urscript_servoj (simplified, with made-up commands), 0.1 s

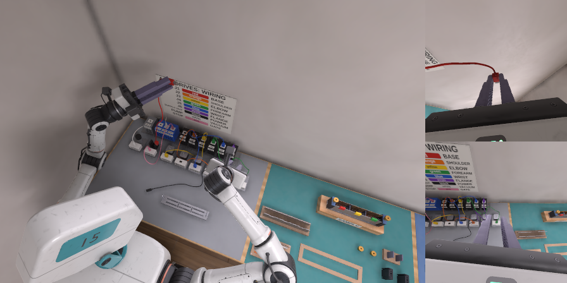R joints 136 55 -97 113 -90 93 65, 493 -272 435, 62 -11 -78, -17 -98 0, 27. L joints 79 13 -20 100 47 -59 -76, 583 23 685, 71 -67 21, -15 14 98, 17. Torso joints 395. Base. Camera 92 -298 1274, 49 15 -86, 34 -94 3
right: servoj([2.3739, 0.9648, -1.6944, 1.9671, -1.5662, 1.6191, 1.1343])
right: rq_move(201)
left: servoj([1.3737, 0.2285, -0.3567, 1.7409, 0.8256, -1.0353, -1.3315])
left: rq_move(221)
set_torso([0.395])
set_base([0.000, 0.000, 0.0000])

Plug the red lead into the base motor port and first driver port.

left: rq_move(255)
set_base([0.000, 0.000, 0.0002])
